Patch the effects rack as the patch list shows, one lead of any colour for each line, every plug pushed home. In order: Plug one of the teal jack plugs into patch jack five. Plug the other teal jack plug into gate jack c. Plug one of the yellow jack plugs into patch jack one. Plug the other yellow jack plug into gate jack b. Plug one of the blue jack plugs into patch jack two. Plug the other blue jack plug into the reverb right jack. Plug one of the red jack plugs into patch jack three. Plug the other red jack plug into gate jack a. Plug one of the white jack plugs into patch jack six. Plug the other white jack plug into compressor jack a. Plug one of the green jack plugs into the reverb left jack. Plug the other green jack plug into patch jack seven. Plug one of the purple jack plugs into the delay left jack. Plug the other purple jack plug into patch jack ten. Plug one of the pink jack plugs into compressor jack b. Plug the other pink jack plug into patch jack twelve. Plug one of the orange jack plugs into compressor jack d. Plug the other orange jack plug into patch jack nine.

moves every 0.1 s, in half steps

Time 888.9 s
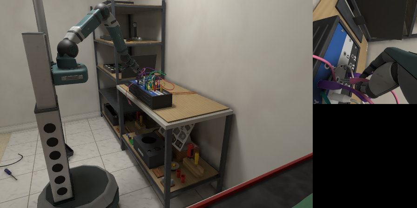C521 R473594670558581502505493600002t516534624i516557625m506545562e417475605

R502516500
R500516500
R500514500
hold
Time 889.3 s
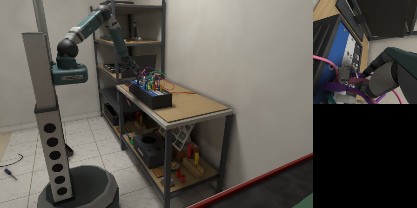C521 R474597670557582502507493599002t515534624i516557626m506545562e418477606

hold
hold
hold
hold
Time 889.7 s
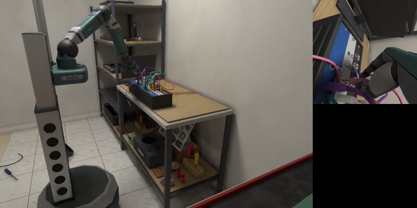C521 R474598670557582502507493599002t516534624i516557626m506545562e418477606

hold
hold
hold
hold
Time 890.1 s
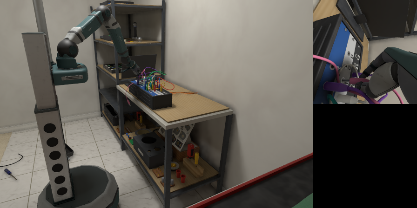C521 R474598670557582502507493599002t516534624i516557626m506545562e418477606

hold
hold
hold
R500502500t504533484i507466481m500500501
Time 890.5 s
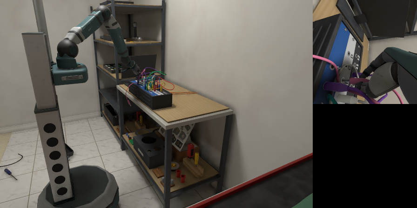C521 R474598670557582502507493599002t516534624i516557626m506545562e418477606

R500504500t506541476i510458472
R500508500t506542476i510458471
R500510498
R500514498i510457471
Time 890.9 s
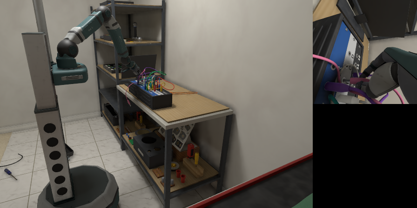C521 R474598670557582502507492599000t515536623i516557625m506545563e418478607

R502516498
R501516496
R499514496
R498510498
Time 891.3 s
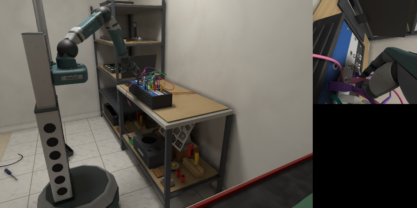C521 R474599670557582502507492599000t515536623i516557626m506545563e419479607

R498508500
R500508500
R502508500
R504508499
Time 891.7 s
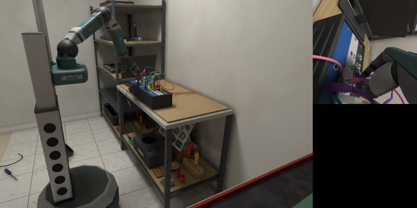C521 R473600670557582502507492599000t514536623i516557626m506545563e419479607

hold
hold
hold
hold
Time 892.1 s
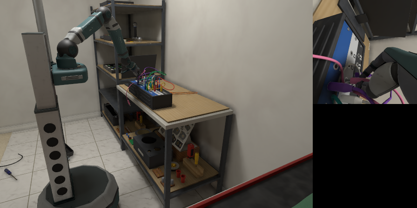C521 R474600670557582502507493599000t515536623i516557626m506545563e419479607

R500502500
R500500500t506539480i509459474m500500499
R502500500t504530487i507468483m500500502
Rt502511497i502488495m500500504
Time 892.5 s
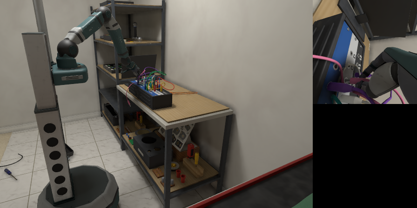C521 R473600670557582502507493600001t515535624i516557626m507545563e419479607

R502500500t500497500i499504499m500497508
Rt500496501i499506500m500499508
Rt500496501i499506500
Rm500500504
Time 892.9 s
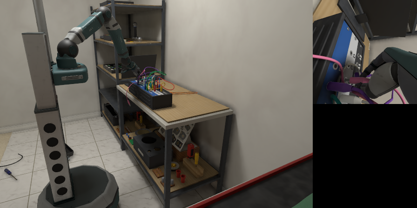C521 R474600670557582502507493599005t515532624i515561625m507543571e419479607

Rt500497500i500501500m500500502
R498498500m499500502
R498484502m499500502
R498468502t499498500
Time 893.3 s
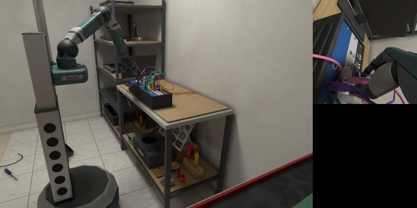C521 R474599670557582502507493599008t516530624i515563625m506543574e418478607

R496458499498498500500t499499500
R495462497494496499500t500501500
R497476497
Rm500500499
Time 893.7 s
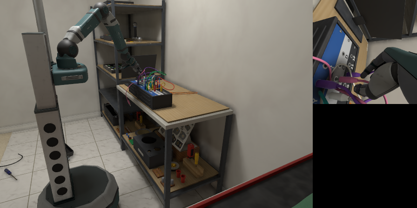C521 R473591670558582501505495600008t515530624i515563625m506543575e416473604

Rt500501500
R500500500t500505500i500495500
hold
Rt500505500i501495500
